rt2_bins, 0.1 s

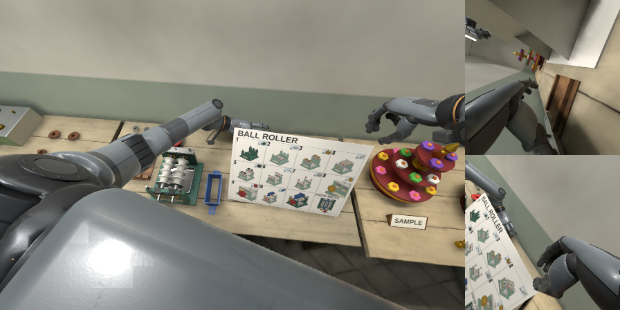R 520 -215 1148, 1 -1 -100, 78 62 0, 21, tips 17 28 123, 25 66 125, 6 65 125, -13 40 67. L 628 145 829, 57 -26 -78, 4 96 -29, 96, tips 16 37 106, 32 -130 106, 6 -131 108, -20 -130 104. Base. Head 22 60. Camera 111 24 1546, 46 18 -87, 37 -93 0

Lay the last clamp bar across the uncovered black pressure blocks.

0 128 128 128 128 128 128 198 128 128 128 128 128 128 128 128 128 128 128 128 126 134 128 128 130 129 0 128 128 128 128 128 128 128 128 128 128 128 128 128 128 128 128 128
